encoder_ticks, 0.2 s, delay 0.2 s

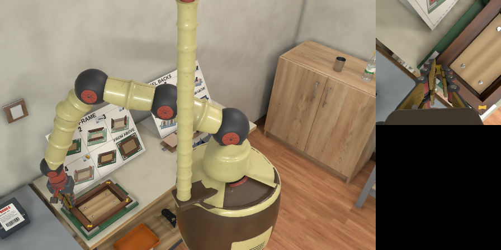R joints -62 66 2 88 -21 27 107, 365 545 53, 13 -9 -99, -42 -91 3, 10. Torso joints 423. Base. Camera -712 530 1299, 69 -34 -64, -42 -91 3
1337,2800,2069,3045,1808,2351,3260,10,423,0,0,2048

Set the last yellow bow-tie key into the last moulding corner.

1342,2799,2068,3047,1832,2346,3234,25,423,0,0,2048
